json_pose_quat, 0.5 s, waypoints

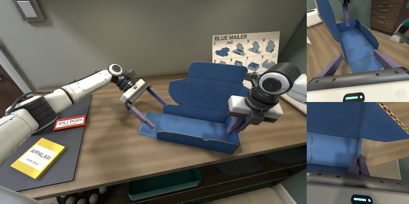R 544 -145 47, 15 2 -99, 12 -99 0, 8. L 534 142 41, -13 -83 -55, -99 16 0, 126. Base. Head 20 42. Camera 148 29 475, 70 26 -67, 34 -94 0
{"right": {"position": [0.544, -0.145, 0.047], "rotation": [0.007, -0.995, -0.061, -0.075], "gripper": 0.008}, "left": {"position": [0.534, 0.142, 0.041], "rotation": [0.362, 0.571, -0.668, 0.310], "gripper": 0.126}, "base": [0.000, 0.000, 0.000], "head": [0.351, 0.732]}

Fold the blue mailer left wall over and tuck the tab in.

{"right": {"position": [0.544, -0.146, 0.047], "rotation": [0.009, -0.995, -0.062, -0.075], "gripper": 0.000}, "left": {"position": [0.499, 0.137, 0.041], "rotation": [0.362, 0.572, -0.668, 0.310]}}
